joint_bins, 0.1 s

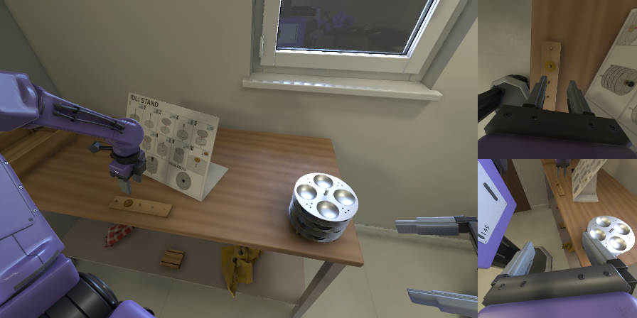R joints 139 82 59 128 129 74 -84, 364 -140 1091, -5 83 -56, 98 14 12, 94. L joints 169 31 -31 112 -33 -55 -68, 361 548 916, -9 23 -97, 98 21 -4, 41. Torso joints 689. Base. Head 27 41. Camera 125 38 1412, 67 34 -66, 45 -89 0

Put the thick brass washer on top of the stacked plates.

128 128 128 128 128 128 128 255 117 116 121 136 116 154 122 112 128 128 128 128 128 128
